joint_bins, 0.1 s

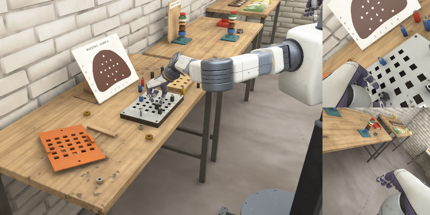R joints 118 74 -73 128 -94 113 -106, 398 -340 328, 0 0 -100, 88 -48 0, 96, tips 15 -12 123, 21 106 124, 4 106 125, -13 107 122, -28 104 102. L joints 70 110 -84 123 52 -57 68, 375 558 66, 0 2 -100, -77 -64 -2, 13, tips 15 -27 125, 15 -67 126, 6 -43 72, -10 -40 65, -22 -39 56. Torso joints 655. Base. Camera -732 1107 726, 77 -40 -49, -46 -89 0

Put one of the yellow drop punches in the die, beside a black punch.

128 128 128 128 128 128 128 255 128 128 128 128 128 128 128 128 128 128 128 128 128 128 128 130 121 134 133 129 118 130 34 128 128 128 128 128 128 128 128 128 128 128 128 128 128 129 128 128 128 128
